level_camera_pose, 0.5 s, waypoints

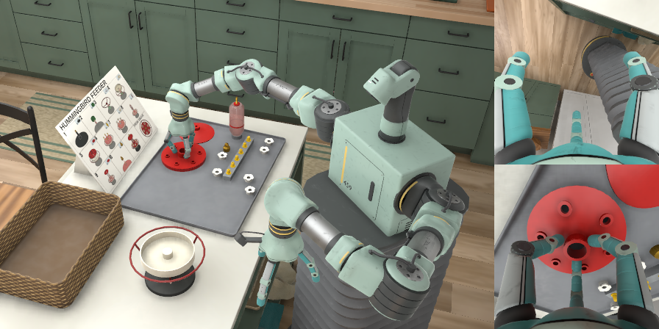R -222 1324 1726, 0 100 0, 100 0 -9, 42, tips 0 -30 146, 24 14 146, -25 15 146. L 86 1038 886, 0 100 0, -47 0 88, 142, tips 0 82 147, 71 -41 147, -71 -41 147. Base. Camera 1362, 1 63 78, 100 -1 0
R445831681500600500600500491042t500500500i500500500m500500500 L521759471500600500453500588142t500500500i500500500m500500500 B500500500

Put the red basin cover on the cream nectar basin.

R445831681500600500600500491021t500517495i481489492m519489492
